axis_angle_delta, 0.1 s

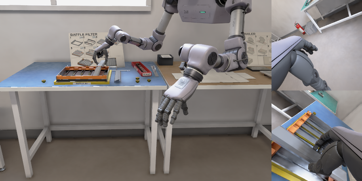R 471 -427 887, 2 5 -100, 87 -50 -1, 36, tips 15 20 124, 23 70 125, 5 70 125, -12 43 56, -28 39 51. L 594 425 885, 0 0 -100, -100 0 0, 96, tips 15 12 123, 26 -105 124, 5 -106 125, -16 -106 122, -40 -102 103. Base. Camera 1071 926 1225, -51 -79 -34, -84 54 1

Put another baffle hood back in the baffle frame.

right position: 4.5 -2.4 -0.1; rotation: 0.07 -1.00 0.00 1.0; gripper: 2.1; thumb: 0.1 1.2 -0.2; index: 0.0 -0.5 -0.1; middle: 0.0 -0.6 -0.2; ring: 0.0 0.0 0.0; little: 0.0 0.0 0.0
left position: 0.0 0.0 0.0; rotation: -0.97 0.22 -0.07 0.1
base: 0.0 0.0 0.0
